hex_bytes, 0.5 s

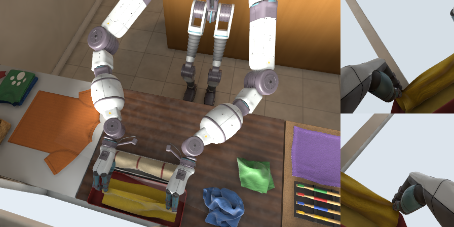R -342 933 127, -18 71 -68, -19 -70 -69, 0, tips 21 48 154, 30 61 154, 6 58 153. L -59 939 55, -22 71 -67, 23 70 67, 0, tips 20 -46 154, 30 -62 155, 4 -60 154. Base. Camera 1812, -6 89 45, 100 7 0

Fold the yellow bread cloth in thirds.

80966B824A667F47FDFFF8008008008008008008008008007FE98281759980281DFFF800800800800800800800800800800800800
